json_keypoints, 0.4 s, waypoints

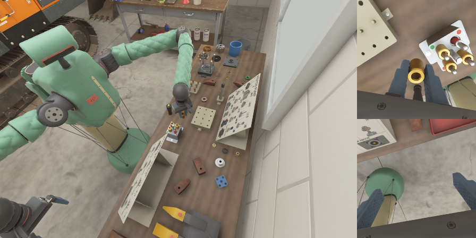R 507 -580 358, 0 0 -100, 0 -100 0, 110. L 689 122 166, 0 0 -100, -67 -75 0, 24. Base. Camera 968 -386 984, -30 48 -83, 90 42 -8
{"right": {"points": [507.3, -580.4, 478.3, 506.9, -515.0, 358.5, 506.8, -645.0, 358.1]}, "left": {"points": [689.4, 121.8, 285.9, 674.6, 105.6, 165.9, 703.9, 138.4, 166.0]}, "base": [0.0, 0.0, 0.000]}

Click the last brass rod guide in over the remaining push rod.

{"right": {"points": [507.4, -581.0, 478.5, 506.9, -515.6, 358.7, 506.8, -645.6, 358.3]}, "left": {"points": [665.7, 40.5, 285.3, 658.7, 32.8, 165.4, 672.0, 47.7, 165.3]}}
